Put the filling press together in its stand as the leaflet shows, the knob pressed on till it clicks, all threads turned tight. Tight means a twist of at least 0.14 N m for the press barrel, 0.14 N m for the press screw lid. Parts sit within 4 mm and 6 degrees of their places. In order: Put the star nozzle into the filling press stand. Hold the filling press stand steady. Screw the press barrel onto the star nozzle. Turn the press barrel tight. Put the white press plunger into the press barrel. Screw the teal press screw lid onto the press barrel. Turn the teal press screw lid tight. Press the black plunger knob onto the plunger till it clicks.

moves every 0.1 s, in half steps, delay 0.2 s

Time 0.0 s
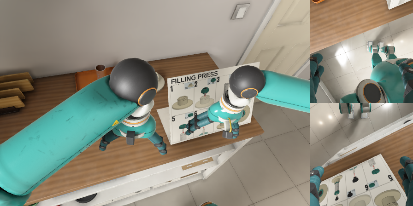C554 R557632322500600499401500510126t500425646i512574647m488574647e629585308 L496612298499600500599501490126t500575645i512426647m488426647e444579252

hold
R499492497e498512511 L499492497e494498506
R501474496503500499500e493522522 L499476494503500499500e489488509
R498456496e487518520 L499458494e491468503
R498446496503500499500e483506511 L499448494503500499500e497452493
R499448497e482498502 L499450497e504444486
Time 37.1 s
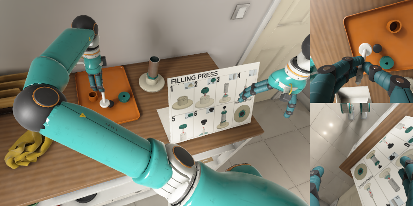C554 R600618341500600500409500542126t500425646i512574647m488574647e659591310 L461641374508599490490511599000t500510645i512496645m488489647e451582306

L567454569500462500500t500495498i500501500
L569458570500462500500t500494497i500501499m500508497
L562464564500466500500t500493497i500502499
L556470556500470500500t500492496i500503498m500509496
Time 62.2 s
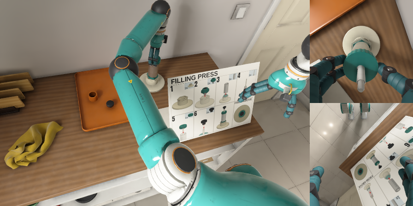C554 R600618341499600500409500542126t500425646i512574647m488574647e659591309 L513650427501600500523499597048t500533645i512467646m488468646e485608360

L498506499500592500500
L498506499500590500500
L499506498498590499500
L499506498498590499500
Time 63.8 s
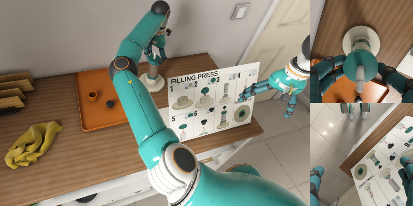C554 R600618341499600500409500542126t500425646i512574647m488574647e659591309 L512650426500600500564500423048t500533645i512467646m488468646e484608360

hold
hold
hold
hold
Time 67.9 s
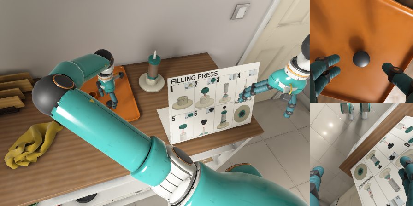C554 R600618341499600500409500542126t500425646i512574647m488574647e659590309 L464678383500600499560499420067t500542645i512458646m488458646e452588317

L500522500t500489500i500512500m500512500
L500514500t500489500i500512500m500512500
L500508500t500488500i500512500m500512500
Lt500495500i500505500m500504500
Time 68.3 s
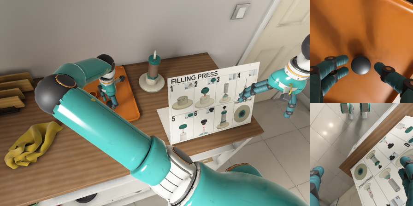C554 R600618341499600500409500542126t500425646i512574647m488574647e659590309 L464683384500600500561500421040t500529645i512471647m488472646e452590319

Lt500493498i500505499m500505499
Lt500484494i500511496m500513496
L500498500t500474488i500519493m500521492
L502486501t500477489i500517493m500520492
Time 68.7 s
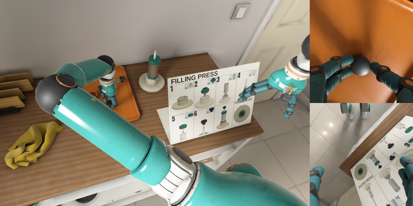C554 R600618341499600500409500542126t500425646i512574647m488574647e659590309 L464683384500600500561500421028t500523645i512479646m488477647e452590319

L503472503t500481493i500514495m500518494
L513454512t500482493
L525440523
L538428535
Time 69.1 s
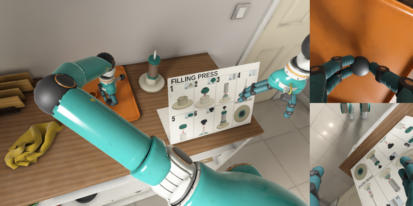C554 R600618342499600500409500542126t500425646i512574647m488574647e659590309 L465679384500600500561500421025t500521644i512480646m488478646e452589318

L547422541
L552420547
L553422549
L557422550t500480492i500515495m500519493
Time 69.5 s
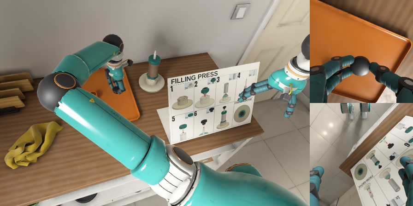C554 R600618342500600500409500542126t500425646i512574647m488574647e659590309 L474663392500600500561500421025t500521645i512480646m488478646e453590321

L559424550t500477490i500517494m500521492
L561426553499502502500t500475489i500519493m500523491
L561428553t500474488i500520493m500524491
L563430553
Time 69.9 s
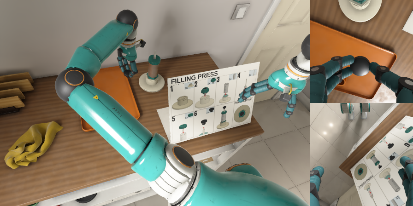C554 R600618341500600500409500542126t500425646i512574647m488574647e659590309 L486646402500600500560500420025t500521645i512480646m488478646e457597332

L565432554e575500571
L566434556e585478563
L564438556e590462552
L559452550t500476490i500517494m500522492e586460541
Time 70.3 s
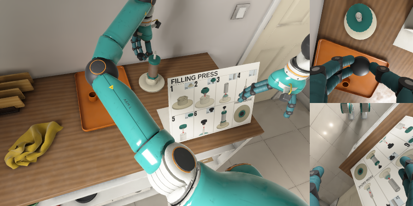C554 R600618342500600500409500542126t500425646i512574647m488574647e659590309 L497633413500600500560500420025t500521645i512480646m488478646e470601349

L549466542t500474488i500519492m500524490e575466530
L535482532504500501500t500476490i500518494m500522492e553476520
L525496523t500482493i500513496m500518494
L512500511502500501500
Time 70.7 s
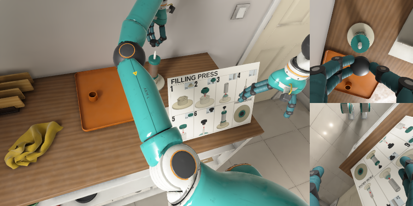C554 R600618342500600500409500542126t500425646i512574647m488574647e659591309 L511622424499600500560500420025t500521645i512480646m488478646e489593359

L503502505
hold
hold
L502516501
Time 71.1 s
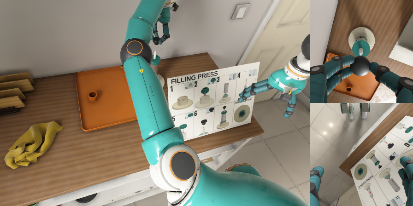C554 R600618341500600500409500542126t500425646i512574647m488574647e659591310 L513622427499600501560501420025t500521645i512480646m488478646e494592360

L501530502
L499536502
L500534500
L500528500
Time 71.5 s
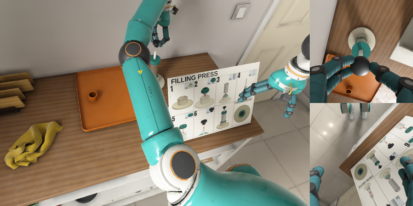C554 R600618342499600500409500542126t500425646i512574647m488574647e659591310 L514626427499600501560502420025t500521645i512480646m488478646e493593360

L500520500
L500512500
L500508500
L500504500
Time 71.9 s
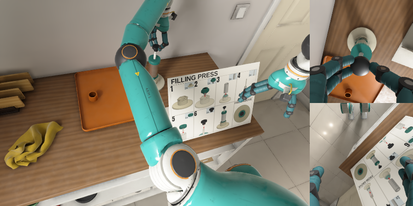C554 R600618342499600500409500542126t500425646i512574647m488574647e659591310 L513631427499600501560502420025t500521645i512480646m488478646e490596360

hold
hold
L500502500
L500508500
L500512500
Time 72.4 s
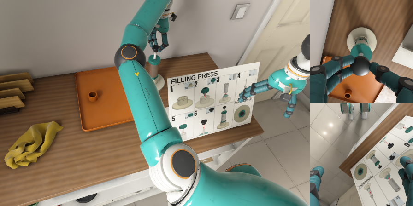C554 R600618342499600500409500542126t500425646i512574647m488574647e659591310 L514632427499600501560502420025t500521645i512480646m488478646e490597360

L500512500
L500510500
L500512500
L500516500t500479491i500515494m500520492
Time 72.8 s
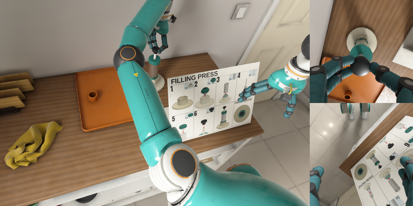C554 R600618342499600500409500542126t500425646i512574647m488574647e659591310 L514634427499600501560502420025t500521645i512480646m488478646e489597360

L499520502t500476490i500518493m500522491
L499524502t500474488i500519492m500524490
L498528501i500519493m500524491
R499500504 L499502504500500500500t500473488m500522493
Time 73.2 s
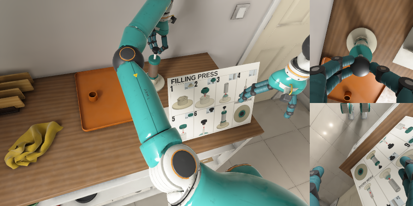C554 R600618341499600500409500542126t500425646i512574647m488574647e659591309 L514635427499600502560502420025t500521645i512481646m488478646e488598360

hold
hold
hold
hold
